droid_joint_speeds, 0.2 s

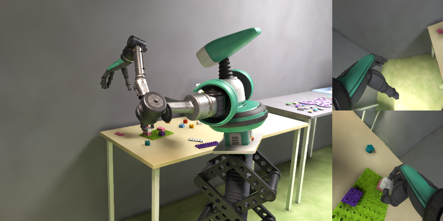R joints 55 30 -21 56 71 -83 -72, 616 -280 782, 1 0 -100, 34 94 1, 16, tips 17 25 107, 17 67 108, 6 45 62, -10 43 56, -22 42 51. L joints 98 60 -45 110 76 -105 41, 488 263 1164, 0 0 -100, -100 0 0, 96, tips 15 12 123, 21 -106 124, 4 -106 125, -13 -107 122, -28 -104 102. Torso joints 204. Base. Camera -289 1503 1428, 39 -89 -25, -91 -40 2

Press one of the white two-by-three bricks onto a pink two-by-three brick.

[0.06, -0.04, -0.02, -0.10, -0.01, 0.01, -0.03, 0.99, 0.000, 0.000, 0.000, 0.000, 0.000, 0.000, 0.000, 0.000, 0.000, 0.000, 0.000, 0.000, 0.000, 0.000, 0.000, 0.00, -0.01, 0.00, -0.01, 0.00, 0.00, 0.00, 0.00, 0.000, 0.000, 0.000, 0.000, 0.000, 0.000, 0.000, 0.000, 0.000, 0.000, 0.000, 0.000, 0.000, 0.000, 0.000, 0.000, 0.000, 0.000, 0.00]
